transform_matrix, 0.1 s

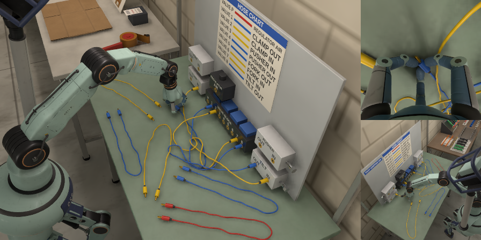R 480 421 0, 16 7 -99, 81 -58 9, 15, tips 0 -15 132, 15 9 133, -13 6 131. Base. Camera 485 -798 1105, 1 72 -70, 100 -2 0
matrix: 0.561 0.813 0.156 0.480 0.814 -0.576 0.073 0.421 0.149 0.086 -0.985 0.000; gripper: 0.015; thumb: 0.000 -0.015 0.132; index: 0.015 0.009 0.133; middle: -0.013 0.006 0.131
base: 0.000 0.000 0.000

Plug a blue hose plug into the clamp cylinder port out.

matrix: 0.575 0.803 0.157 0.476 0.804 -0.590 0.070 0.429 0.149 0.086 -0.985 0.004; gripper: 0.000; thumb: 0.000 -0.008 0.128; index: 0.003 0.002 0.125; middle: -0.003 0.002 0.126
